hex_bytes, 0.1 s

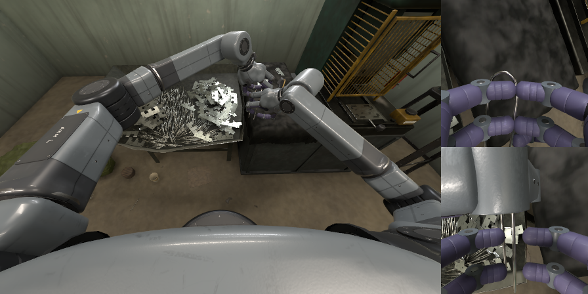R 164 478 533, -35 79 49, 89 45 -8, 18, tips 22 -19 156, 22 18 156, -22 18 156, -22 -18 156. L 196 439 608, 54 82 20, 82 -45 -37, 0, tips 22 9 155, 22 -8 155, -22 -9 155, -22 8 155. Camera 636, 0 83 56, 100 0 0

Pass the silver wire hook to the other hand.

800800800800800800F1D8008008008007F38008007F380080080D800800800800800800800FFF800800800800800800800800800800800800
